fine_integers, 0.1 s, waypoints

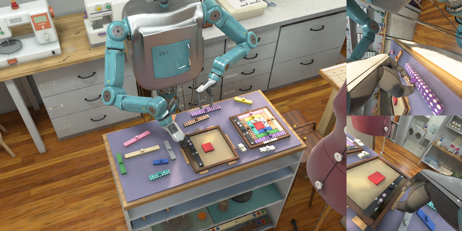R 528 -97 79, -9 27 -96, 99 15 -5, 22, tips 15 21 124, 15 73 126, 7 43 74. L 318 109 54, 54 -6 -84, 11 99 0, 23, tips 15 -21 125, 15 -73 125, 6 -44 75. Base. Camera 1480 -440 1293, -67 21 -71, 34 94 -3
52839,-9731,7924,-18882,-21779,-2110,2240,1483,2066,12447,1488,7299,12564,659,4314,7412,31781,10913,5444,1430,25675,-440,2265,1509,-2056,12451,1516,-7265,12525,616,-4377,7459,0,0,0

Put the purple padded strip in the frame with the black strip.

54435,-6109,7256,-18662,-19170,-4431,2235,1493,2108,12445,1503,7244,12553,656,4308,7416,31766,10904,5456,1412,25692,-459,2273,1534,-2017,12442,1535,-7219,12520,611,-4332,7452,-18,7,0
